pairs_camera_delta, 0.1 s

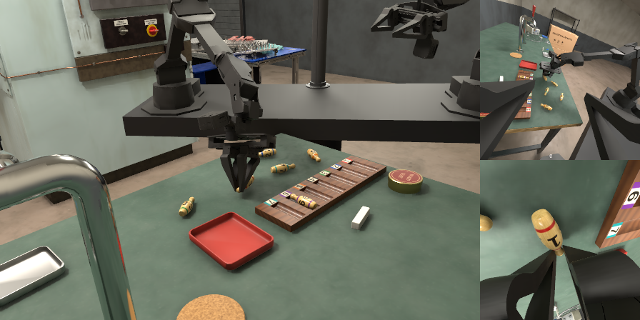R -3 53 787, -6 100 -8, 79 0 -61, 10. L 330 -290 878, -87 45 -21, -42 -44 79, 66. Camera 399, -5 -91 -41

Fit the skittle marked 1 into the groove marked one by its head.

R: position x=+6 y=-20 z=-10 rotation rx=-0.6 ry=-1.1 rz=-0.4 grip=-3 | L: position x=+0 y=+0 z=+0 rotation rx=+0.0 ry=-0.1 rz=+0.1
